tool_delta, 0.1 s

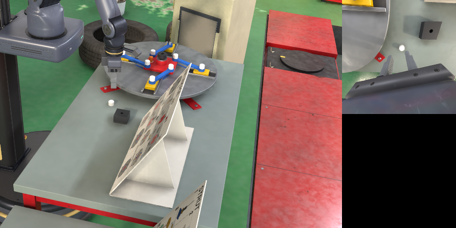R -129 915 1545, 1 100 1, 14 1 -99, 35. Base. Camera 1011, 5 56 83, 100 -9 0

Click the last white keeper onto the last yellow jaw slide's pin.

R494509514499500500500 B500500500
